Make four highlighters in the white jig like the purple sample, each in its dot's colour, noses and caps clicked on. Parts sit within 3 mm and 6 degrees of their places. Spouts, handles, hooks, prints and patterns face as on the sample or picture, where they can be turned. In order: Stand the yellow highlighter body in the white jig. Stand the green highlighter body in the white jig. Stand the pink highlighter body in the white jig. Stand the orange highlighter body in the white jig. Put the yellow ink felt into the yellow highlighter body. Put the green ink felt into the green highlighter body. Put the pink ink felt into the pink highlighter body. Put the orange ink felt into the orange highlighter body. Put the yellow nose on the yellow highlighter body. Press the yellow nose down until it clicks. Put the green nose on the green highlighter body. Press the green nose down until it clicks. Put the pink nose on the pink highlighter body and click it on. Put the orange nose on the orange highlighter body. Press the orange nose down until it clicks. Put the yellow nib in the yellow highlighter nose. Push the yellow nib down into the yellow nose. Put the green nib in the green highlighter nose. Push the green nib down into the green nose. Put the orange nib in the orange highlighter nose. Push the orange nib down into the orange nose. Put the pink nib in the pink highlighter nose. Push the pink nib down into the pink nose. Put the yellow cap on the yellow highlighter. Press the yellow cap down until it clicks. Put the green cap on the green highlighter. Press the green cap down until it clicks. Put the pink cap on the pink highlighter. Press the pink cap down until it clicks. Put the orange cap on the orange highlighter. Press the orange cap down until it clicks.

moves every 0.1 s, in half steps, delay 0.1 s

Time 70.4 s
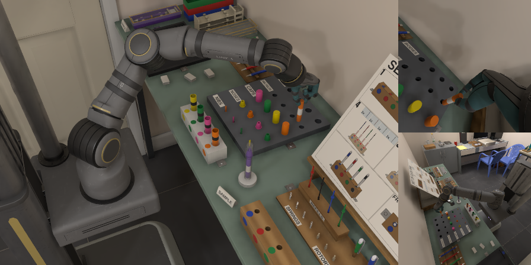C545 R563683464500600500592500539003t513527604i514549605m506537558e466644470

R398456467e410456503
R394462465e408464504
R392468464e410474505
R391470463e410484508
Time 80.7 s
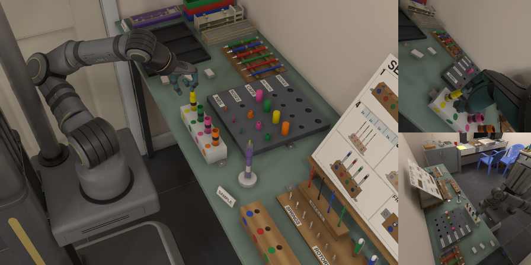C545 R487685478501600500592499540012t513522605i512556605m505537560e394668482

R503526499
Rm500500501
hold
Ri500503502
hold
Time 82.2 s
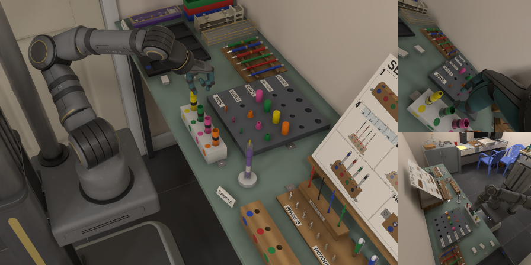C545 R500681473499600500592501540013t513522605i513558606m505537562e402653480

R619544449e615434487
R617550448e618444480
R616554450e620452472
R613558451e622466469
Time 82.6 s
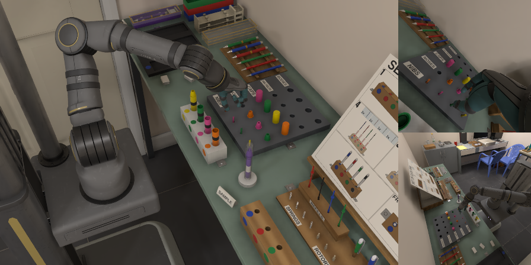C545 R522689463499600500592501540012t513522605i513557605m505537562e423640478

R608564452e620482468
R599570457e613500473
R567568471
R532558485
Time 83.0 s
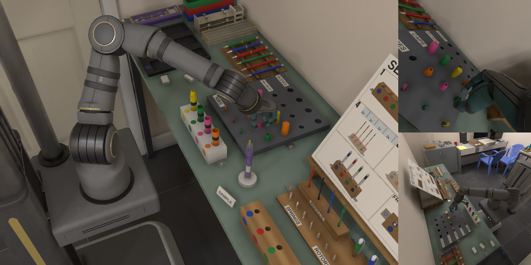C545 R540701455499600500592501540012t513522605i513557605m505537562e445636472

R507538495
hold
hold
hold
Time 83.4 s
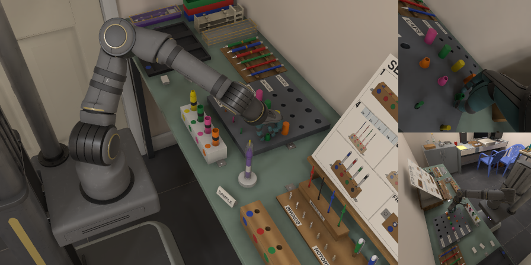C545 R542707454500600500592500540012t513522605i513557605m505537562e451637471

hold
Rt500505500i500496500
hold
Rt500505500i500495500
Rt499505500i500495500
Rt499505500i500495500
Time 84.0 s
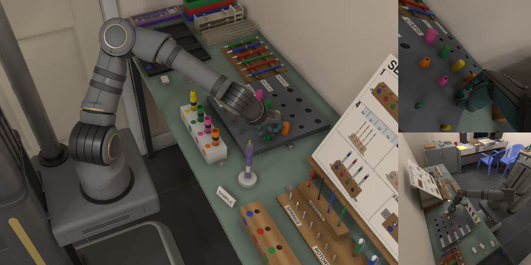C545 R542707454500600500592500540006t513526605i513553605m505537562e451637471

Rt500502499i500499499
Rt501505498i501495498m500500499
Rt501506498m500500497
R500482500i501494498
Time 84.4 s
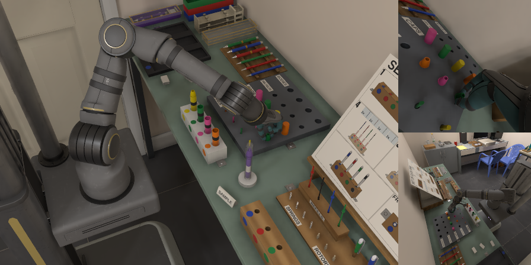C545 R542707454500600500592500540004t513528605i513552605m505537562e451637471

R497450501i501494499m500500497
R478428507m500500497
R442424517e423486510
R409434527e394496522
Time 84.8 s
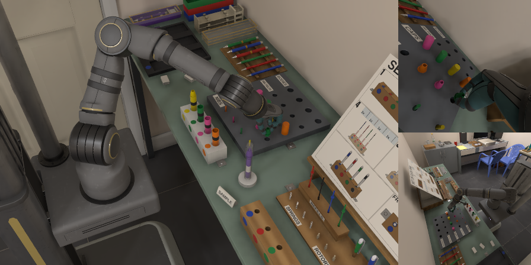C545 R541700455500600500592500540003t513528605i513551605m506537558e448635471

R392442534e379514529
R387450536e376530530
R384456537e376546530
R381460538e379558525
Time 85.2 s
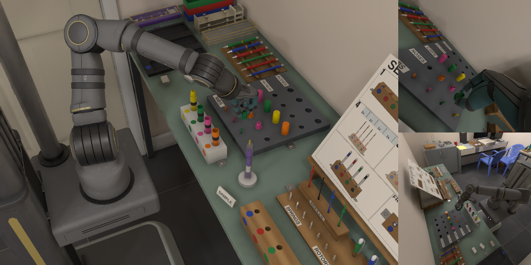C545 R523689460501600500592499540003t513528605i513551606m506537557e428637475

R380466537e381568517
R396480532e399566508
R425498522
R460508511
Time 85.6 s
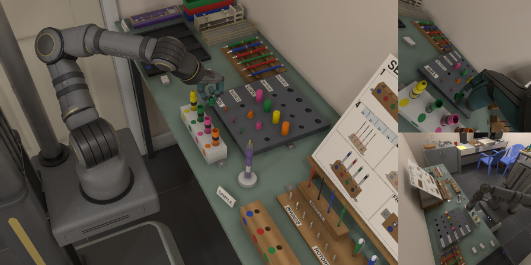C545 R502682467501600500592499540003t513528605i513551606m506537557e406648479

R485508503
hold
hold
hold
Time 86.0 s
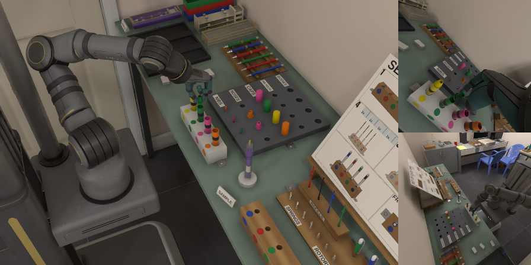C545 R497683469500600500592500540003t513528605i513551606m506537557e401652479

R502510501
R502520501
R502522501
R503518499
R504514497t502506498i500495498m500500499
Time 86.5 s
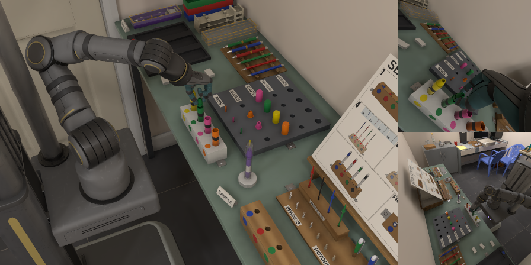C545 R497686469500600500592500540003t513528605i513551606m506537557e400652478

R504512497
hold
hold
hold
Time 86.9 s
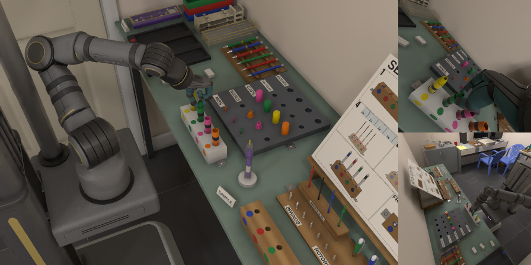C545 R497688469500600500592500540003t514528604i513551605m506537556e400652478

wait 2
Rt500504499i500496499
Rt500501500i500499500
R501498498t500499500i500501500
R501494498t500499500i500501500
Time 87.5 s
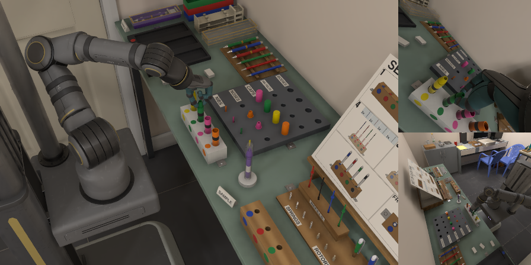C545 R497688469500600500592500540004t514528604i513551605m506537556e400652478

R503480499t500498500i500502500e506502505
R498468499t500497500i500503500
R485472494t500497500i500503500
R470486489t500497500m500500502
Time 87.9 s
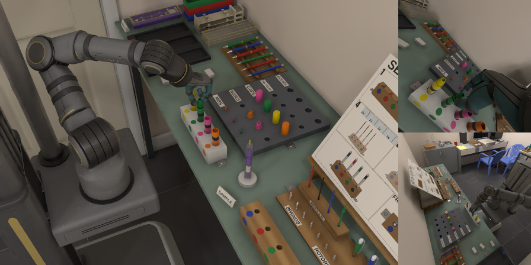C545 R497685469500600500592500540007t513526605i513553605m506537556e401653479

R472504488i500502500m500501503
R486514493
R499518497m500500502
R503520499m500500502
